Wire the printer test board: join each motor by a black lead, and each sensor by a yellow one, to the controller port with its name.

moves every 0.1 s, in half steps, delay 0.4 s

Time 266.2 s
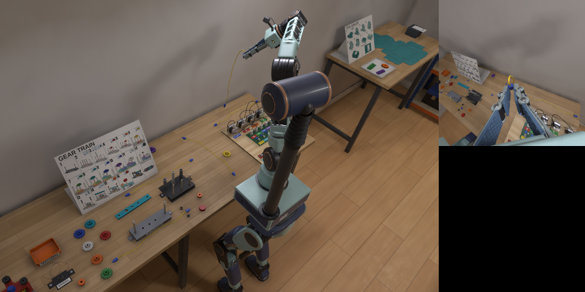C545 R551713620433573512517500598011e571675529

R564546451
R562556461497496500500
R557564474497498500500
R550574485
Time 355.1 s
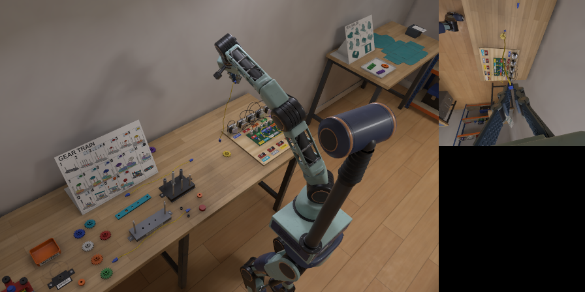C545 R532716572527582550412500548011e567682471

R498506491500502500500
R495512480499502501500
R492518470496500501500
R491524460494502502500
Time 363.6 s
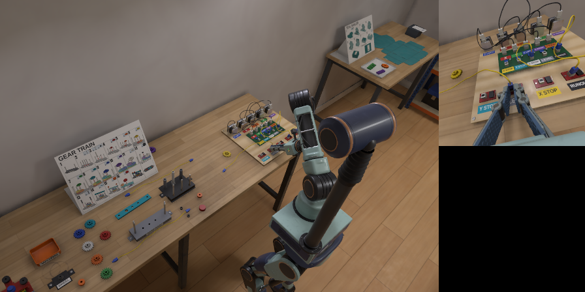C545 R605838586452569555575499566011e598713533

R501532499
R503532500
R503526500
R503524500
R503516500
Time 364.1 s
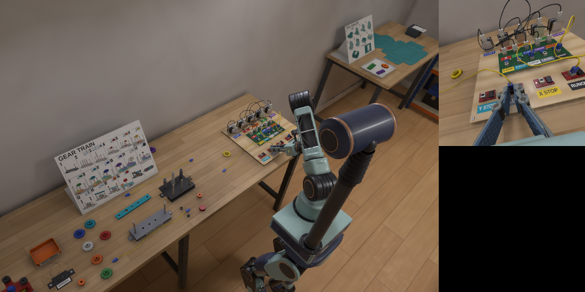C545 R605839586451567556575499566011e598716534

R503506500
R503500500
R503496500
hold
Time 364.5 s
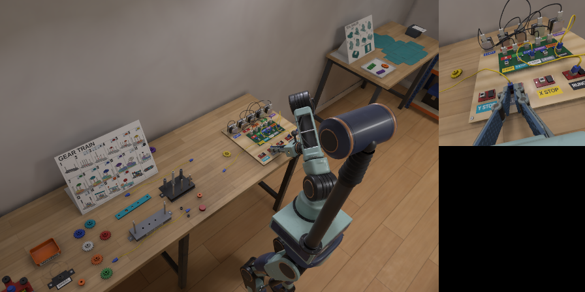C545 R605840586451566556575499567011e599716535

R503496500
hold
hold
R501498499500500500510
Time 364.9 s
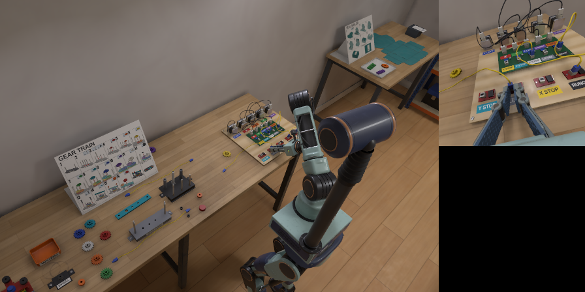C545 R605839586452569555575499566011e598714533

R500500500
hold
R500502500
R506496495
R511492488
R518484478
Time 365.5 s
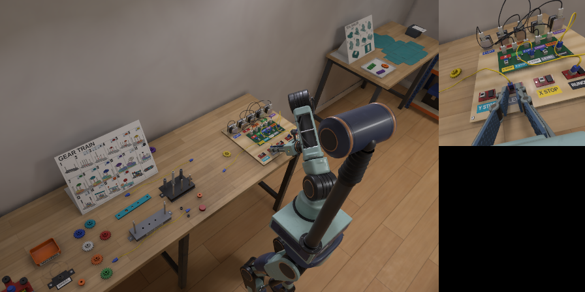C545 R605839586452569555575499566021e598714533

R526476472500500500511
R530456468
R532438466
R532422466
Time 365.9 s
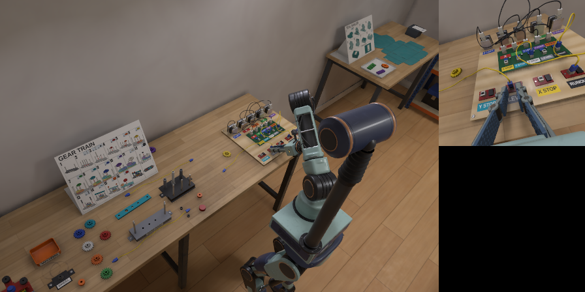C545 R606838585452569555575499566021e598714533

R530416468
R521430476
R512454484
R506480495
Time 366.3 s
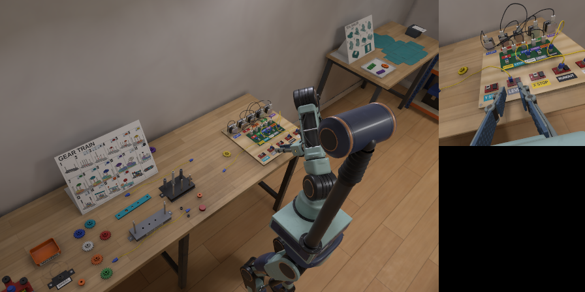C545 R613827577453569555575499566032e602702526

hold
R500500500
hold
R500500500
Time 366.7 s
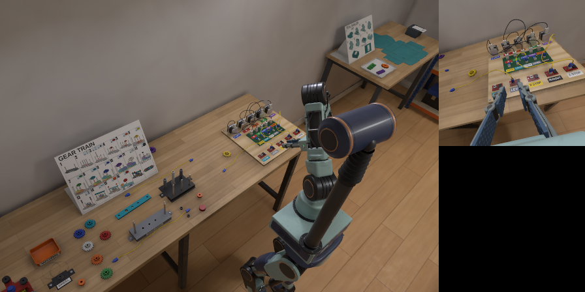C545 R617815572453569555575499566032e604693518

R498502504496500496500
R495502507489502491500
R489502512480506483500
R486502518469508474500e440478454
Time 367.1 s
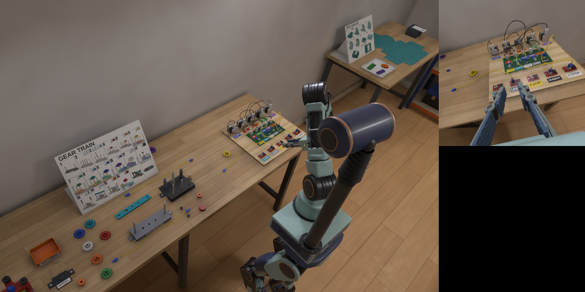C545 R617814572452569555575499566032e604692518

R478504520462512469500e425486455
R468504521457516466500e404508465
R454504517456522469500e387534475
R440506511458528471500e379556482
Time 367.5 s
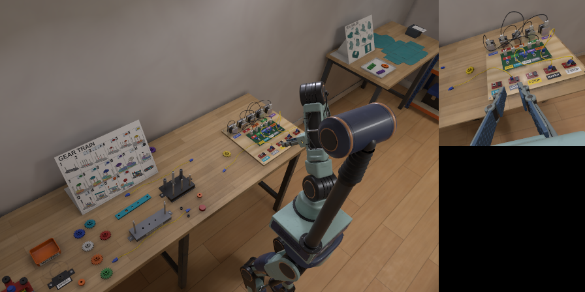C545 R616814574460578548577500564032e600690514

R425508503458534473500e383574489
R410510495456540478500e395586497
R398512484454546482500e416592508
R391512477453550486500e445588522
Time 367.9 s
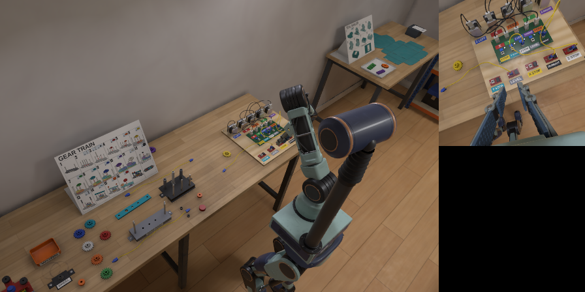C545 R608814578484596524585501553032e580691507

R393510473452552492500e475578535
R395508470452552497500e499570549
R397506469450552501500e517564558
R398506467450552507500e530558561
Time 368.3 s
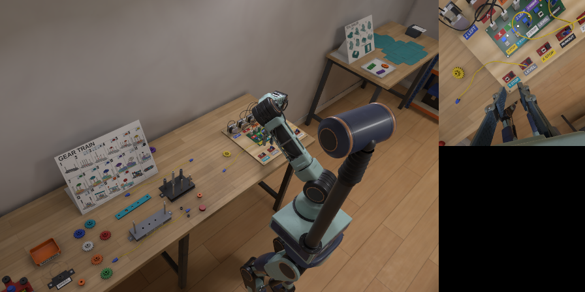C545 R587816577502600493597500525032e558709506

R403508469454550512500e535552557
R410510471458546516500e538542552
R421516474464540516500e544524544
R439526479474530515500e536518535
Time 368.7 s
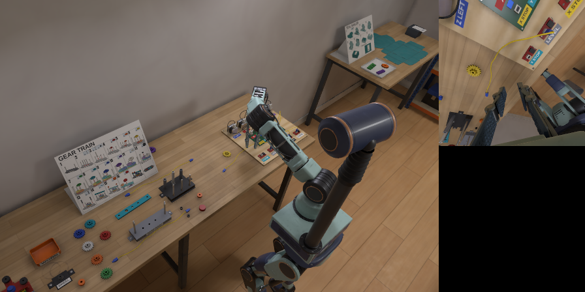C545 R564818571497591459599498488032e555725515

R457534485484522512500
R477538489493512507500
R489534491
R496524496500502503500
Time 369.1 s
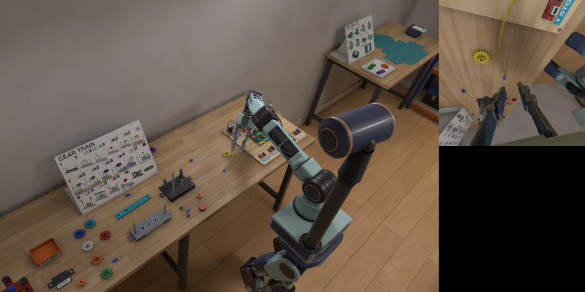C545 R546822565474575440591498459032e562734525

R499514499
R500506500
hold
hold
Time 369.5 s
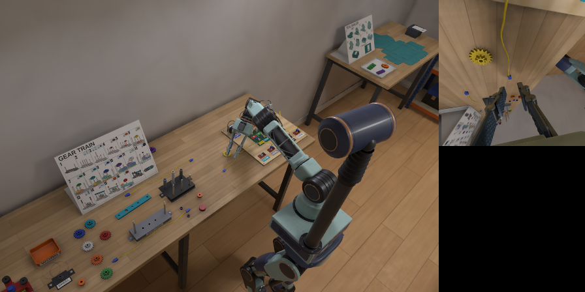C545 R541829563467571438588499453032e564739528

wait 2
R496506493
R488516484500502500500
R480528472500504500500
R475538463500504500500
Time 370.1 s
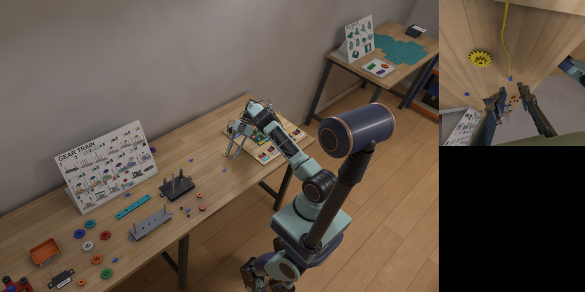C545 R541831563466571438588500452032e564739528

R478540463500504500500
R482536471
R489530478
R494526484
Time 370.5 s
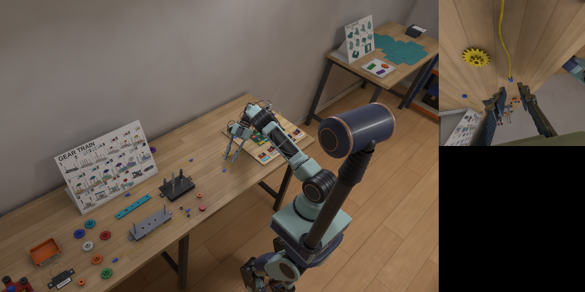C545 R538835558465571439587500451032e562739527

R498516491
R497508497e493508495
hold
hold
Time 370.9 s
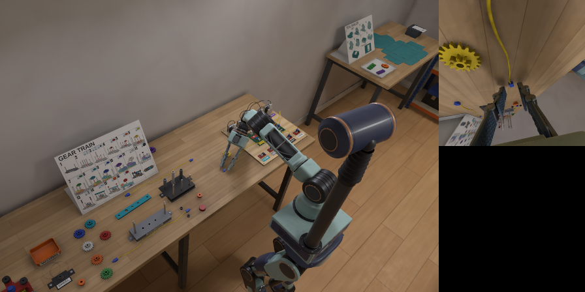C545 R535843552464571439586500449032e559741524

hold
R500502500500500500468
hold
hold
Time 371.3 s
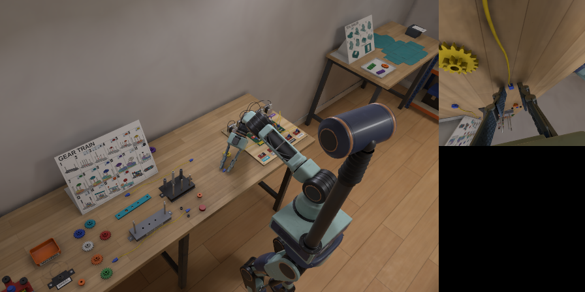C545 R535844552464571439586500450032e558742524

hold
hold
hold
hold
hold
